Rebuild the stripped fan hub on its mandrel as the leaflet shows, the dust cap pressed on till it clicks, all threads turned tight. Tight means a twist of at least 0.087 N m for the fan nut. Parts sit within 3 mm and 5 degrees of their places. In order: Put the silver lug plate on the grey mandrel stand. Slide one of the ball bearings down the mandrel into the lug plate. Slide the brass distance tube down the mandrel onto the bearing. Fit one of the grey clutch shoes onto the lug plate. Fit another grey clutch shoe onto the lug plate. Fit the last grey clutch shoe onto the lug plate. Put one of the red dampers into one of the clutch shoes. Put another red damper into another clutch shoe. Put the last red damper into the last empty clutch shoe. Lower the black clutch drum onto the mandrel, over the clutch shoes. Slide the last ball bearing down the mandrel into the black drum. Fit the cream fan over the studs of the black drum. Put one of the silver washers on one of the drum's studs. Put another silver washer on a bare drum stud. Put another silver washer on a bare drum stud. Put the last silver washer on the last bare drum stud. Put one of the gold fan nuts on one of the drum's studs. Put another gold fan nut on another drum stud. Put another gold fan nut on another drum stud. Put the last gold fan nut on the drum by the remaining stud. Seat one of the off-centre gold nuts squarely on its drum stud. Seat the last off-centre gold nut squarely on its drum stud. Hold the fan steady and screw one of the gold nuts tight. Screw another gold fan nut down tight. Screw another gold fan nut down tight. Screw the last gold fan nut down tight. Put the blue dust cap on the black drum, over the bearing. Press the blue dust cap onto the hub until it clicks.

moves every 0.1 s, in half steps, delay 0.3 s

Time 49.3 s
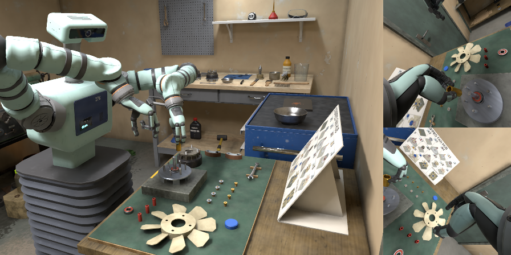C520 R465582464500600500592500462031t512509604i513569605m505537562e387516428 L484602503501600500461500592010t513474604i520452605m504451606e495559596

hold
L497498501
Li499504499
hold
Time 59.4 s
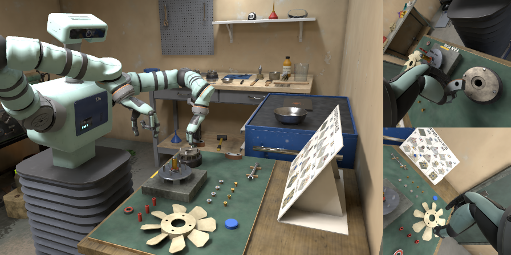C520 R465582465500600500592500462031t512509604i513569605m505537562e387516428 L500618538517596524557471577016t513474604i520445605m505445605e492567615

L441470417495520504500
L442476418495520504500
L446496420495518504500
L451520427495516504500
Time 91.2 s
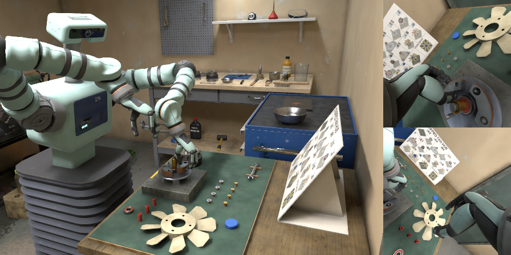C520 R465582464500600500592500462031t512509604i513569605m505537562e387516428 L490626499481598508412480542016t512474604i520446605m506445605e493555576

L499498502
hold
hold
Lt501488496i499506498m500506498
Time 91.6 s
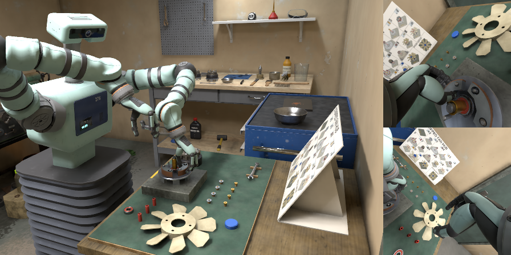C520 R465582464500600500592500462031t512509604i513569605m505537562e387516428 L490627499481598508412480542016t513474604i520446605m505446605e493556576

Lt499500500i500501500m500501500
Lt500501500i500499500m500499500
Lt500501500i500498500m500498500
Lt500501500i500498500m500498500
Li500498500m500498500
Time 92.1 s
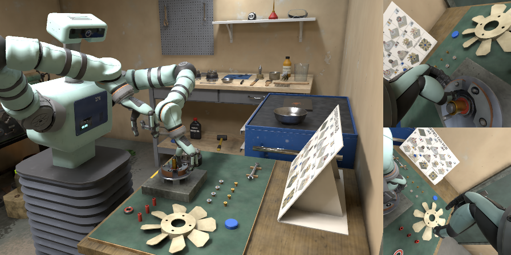C520 R465582464500600500592500462031t512509604i513569605m505537562e387516428 L490627499481598508412480542018t513475604i520445605m504446605e493556576

L498488503
L498474503i500500499m500500499
L499450502i500501500m500501500
L497426501
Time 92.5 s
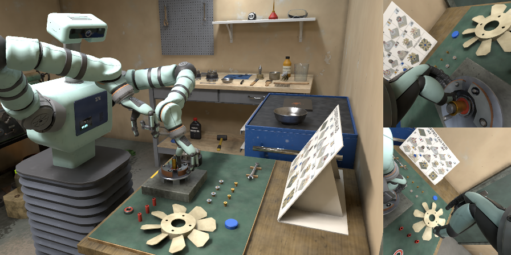C520 R465582464500600500592500462031t512509604i513569605m505537562e387516428 L490627499481598508412480542022t513477604i520443605m504443605e493556576

L496412502t500502500m500500501
L499406502i500499500m501499500
L501414503i500499500
L499432502
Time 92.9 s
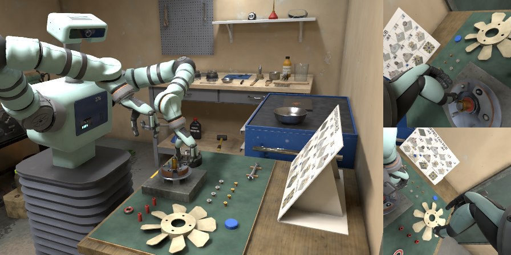C520 R465582464500600500592500462031t512509604i513569605m505537562e387516428 L490617499481598508412480542022t513477604i520443605m504444605e492550577

L499458502
L499478502
hold
hold
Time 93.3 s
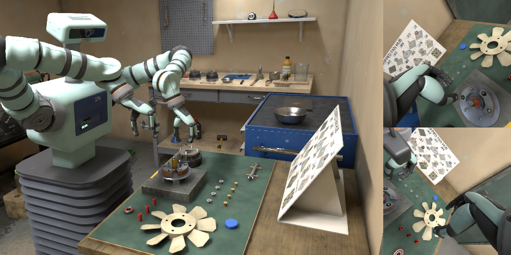C520 R465582464500600500592500462031t512509604i513569605m505537562e387516428 L490599499481598508412480542024t513479604i520442605m505443605e489539580

hold
L498498503
L496500507501506506500
L493504515503514511500e513526517
L492510525501522517500e521544531
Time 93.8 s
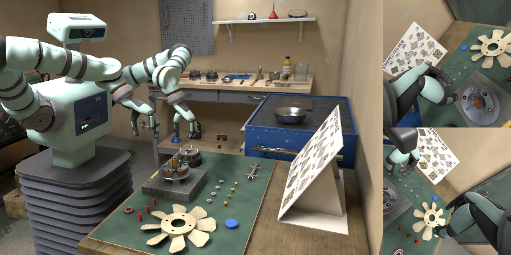C520 R465582464500600500592500462031t512509604i513569605m505537562e387516428 L490597499481598508412480542024t513479604i520442605m505443605e488538580

L491514537500532523500e523560542
L496514549498542527500e523574561
L501512564493548526500e519586573
L509512578487552525500e509592588
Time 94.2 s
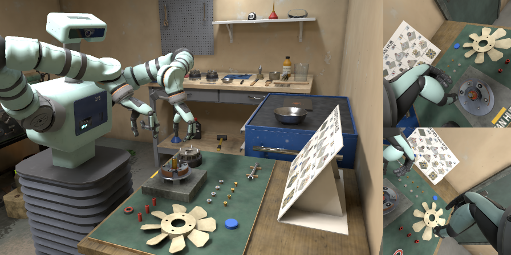C520 R465582464500600500592500462031t512509604i513569605m505537562e387516428 L489599503473595512421470553024t513479604i520442605m505443605e491543584

L515512591480554521500e496594598
L521512604476556513500e482590606
L525514616471556506500e466580608
L524516622470554496500e454564610
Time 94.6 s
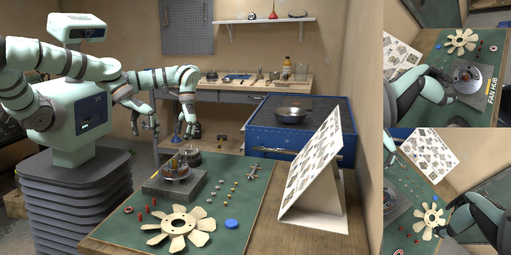C520 R465582464500600500592500462031t512509604i513569605m505537562e387516428 L490602518461590518453464580024t513479604i520442605m505443605e495560600

L520514625472550488500e444550602
L513510621475548483500e440538590
L508506613479546477500
L503504598482540475500
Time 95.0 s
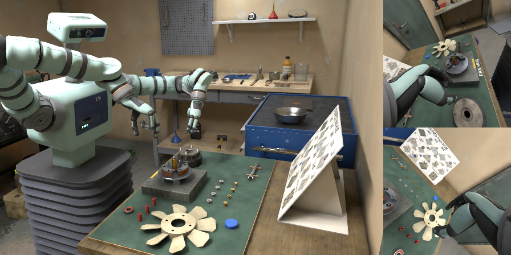C520 R465582465500600500592500462031t512509604i513569605m505537562e387516428 L495606544468594512490484598024t513479604i520442605m505443605e487578625

L498500583488536478500
L495496565491532480500
L494494548494526482500
L493494531498518487500
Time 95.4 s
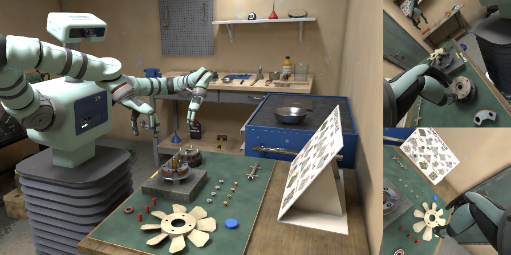C520 R465582465500600500592500462031t512509604i513569605m505537562e387516428 L498607567488599503521500598024t513479604i520442605m505443605e473582645

L495496516500510493500
hold
hold
hold
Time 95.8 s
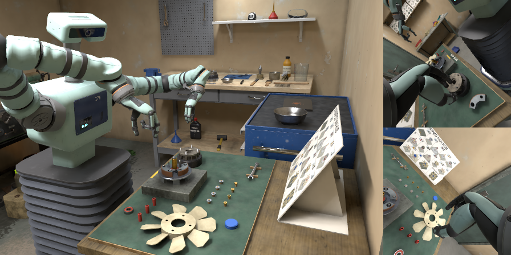C520 R465582465500600500592500462031t512509604i513569605m505537562e387516428 L497607576500600500538500593024t513479604i520442605m505443605e465581652

hold
L496496500
L495496497
hold
hold
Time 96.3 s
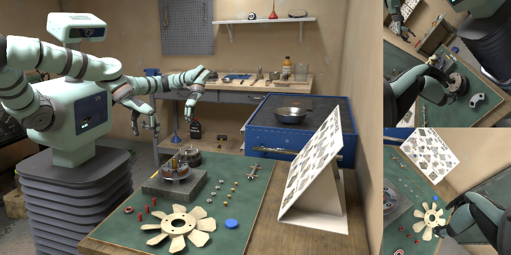C520 R465582465500600500592500462031t512509604i513569605m505537562e387516428 L497607577500600500538500592024t513479604i520442605m505443605e465581652

L496516500t500501500i500499500m500498500
L496538500t500503500i500497500m500497500
L497556501
L497572501
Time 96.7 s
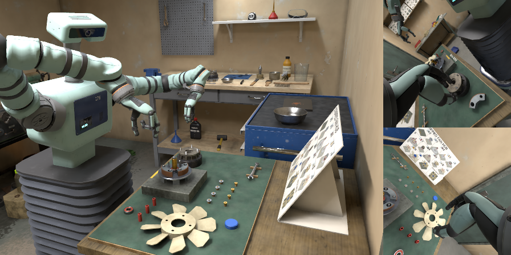C520 R465582465500600500592500462031t512509604i513569605m505537562e387516428 L497607576500600500538500592024t513479604i520442605m505443605e465581652

L498580499502500501500
L497576501
L497560501
L498540499
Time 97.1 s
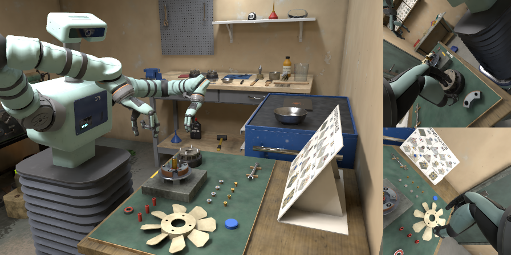C520 R465582465500600500592500462031t512509604i513569605m505537562e387516428 L497620576500600500538500592029t513482604i520440605m505440605e463589652

L498520499
L496506500
hold
hold
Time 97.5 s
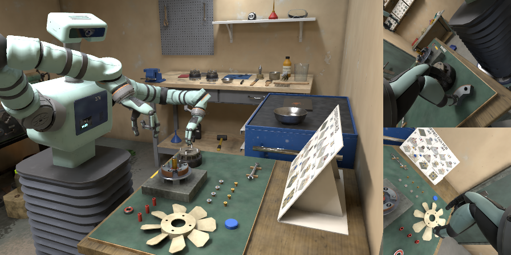C520 R465582465500600500592500462031t512509604i513569605m505537562e387516428 L497634576499600500538500592030t513482604i520439605m505440605e461597650

hold
L498520499
L497540501
L497534501498500499500
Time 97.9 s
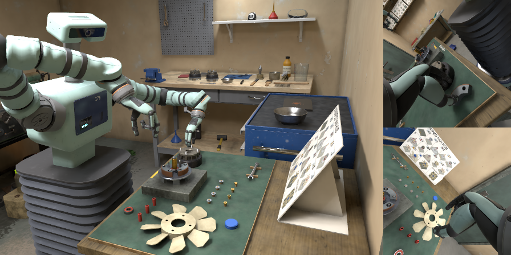C520 R465582465500600500592500462031t512509604i513569605m505537562e387516428 L497635576500600501538500592030t513482604i520439605m505440605e461598650

L497520501
L498510499
hold
hold
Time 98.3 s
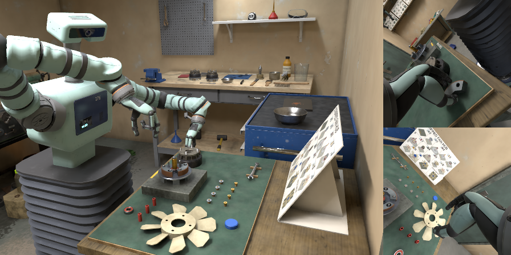C520 R465582465500600500592500462031t512509604i513569605m505537562e387516428 L497642576500600500538500592030t513482604i520439605m505440605e459602650

L497498501
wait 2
Lt500497500i500503500m500502500
Lt500495500i500505500m500504500
Lt500495500
Lt500496500i500505500m500504500
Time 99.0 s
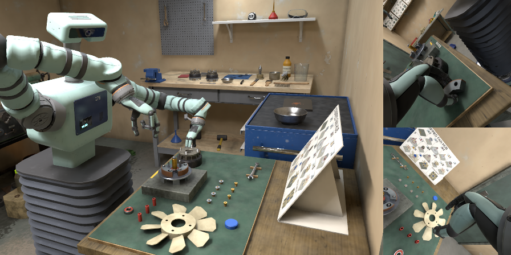C520 R465582465500600500592500462031t512509604i513569605m505537562e387516428 L497644576500600500538500592030t513482604i520439605m505440605e459603649

Lt500496500i500505500m500504500
Li500505500m500504500
Lt500501500i500501500m500500501
Lt500496499i499502499m500501499
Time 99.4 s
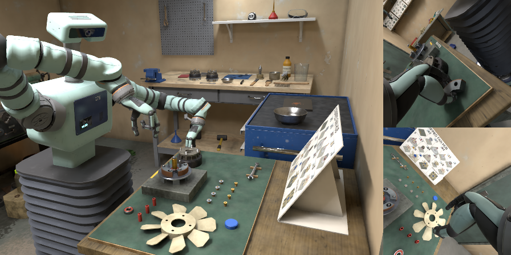C520 R465582465500600500592500462031t512509604i513569605m505537562e387516428 L497644576500600500538500592020t513477604i520445605m505444605e459603649

Lt501491497i499504498m500503498
Lt501489497i499505498m500504498
hold
L499496506i499506499m500504499
L499496513
L500496516
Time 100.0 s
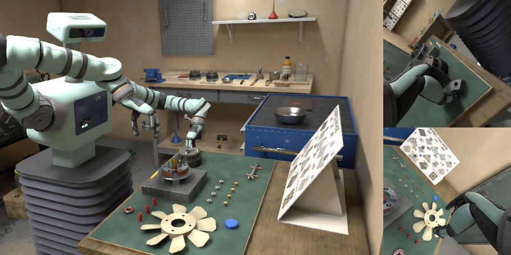C520 R465582465500600500592500462031t512509604i513569605m505537562e387516428 L497644576500600500538500592017t513475604i520446605m506446605e459603649

L500496516
hold
L500496504
hold
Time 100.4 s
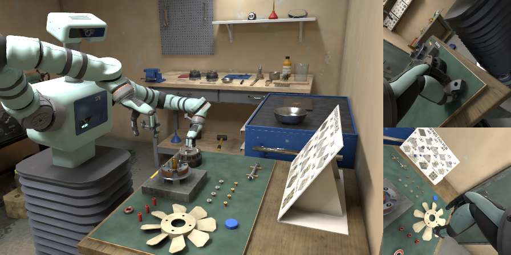C520 R465582465500600500592500462031t512509604i513569605m505537562e387516428 L497643579500600500538500592017t513476604i520447606m506446605e458602651

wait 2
Lt500495499i500503499m500502499
Lt500499500i500501500m500501500
Lt500501500i500499500m500499500
Lt500501500i500498500m500498500
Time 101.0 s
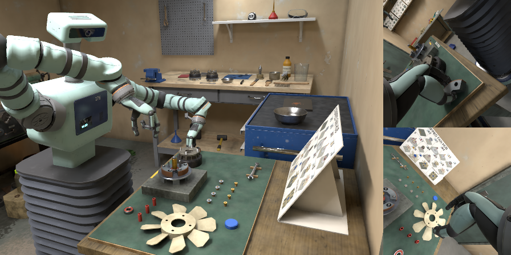C520 R465582465500600500592500462031t512509604i513569605m505537562e387516428 L497643580500600500538500592017t513476604i520447606m506446605e457602651

Lt500502500i500497500m500497500
Lt500503500i500497500m500497500
Lt500505500i500494500m500496500
Lt500503500i500496500
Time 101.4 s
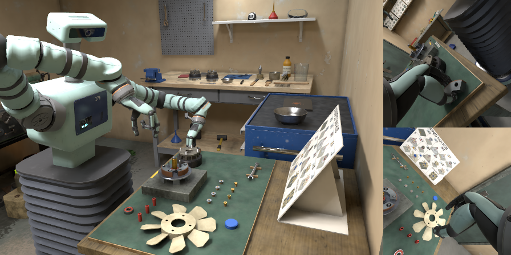C520 R465582465500600500592500462031t512509604i513569605m505537562e387516428 L497643580500600500538500592020t513477604i520445606m506445605e457602651

hold
hold
L497498498504500498500
L497498498509500496500
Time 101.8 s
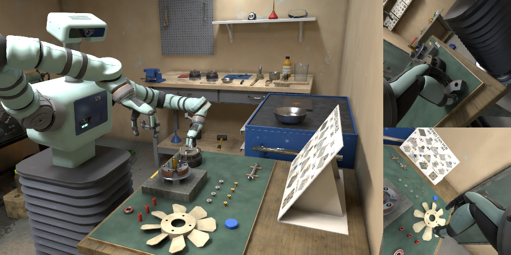C520 R465582465500600500592500462031t512509604i513569605m505537562e387516428 L497643580500600500538500592029t512481604i520440606m506441605e457602651

L497496498516500493500
L497496498522500490500
L496496495526500488500
L496494495528500489500
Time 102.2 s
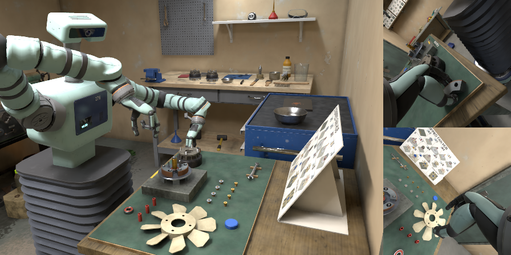C520 R465582465500600500592500462031t512509604i513569605m505537562e387516428 L497644580501600503538497592029t512481604i520440606m506440605e458601651

L498496496524500491500
L498498499517500492500
L499500502510500495500
L499500502506500499500i500500499
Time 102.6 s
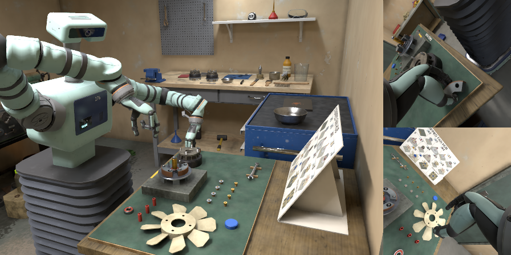C520 R465582465500600500592500462031t512509604i513569605m505537562e387516428 L497643580509597522537476590029t512481604i520439606m506440605e463597649

hold
hold
hold
hold
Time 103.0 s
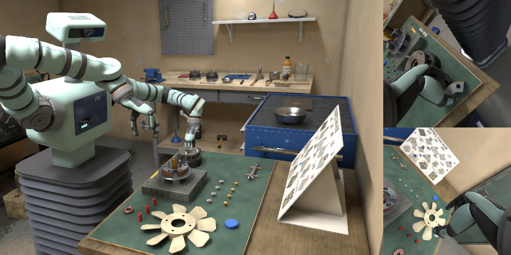C520 R465582464500600500592500462031t512509604i513569605m505537562e387516428 L497643580513594531536466587030t512481604i520439605m506440605e466595648

L499500502501504498500i500500501
L501502503501506498500
Li500501501
L501504503500502500500
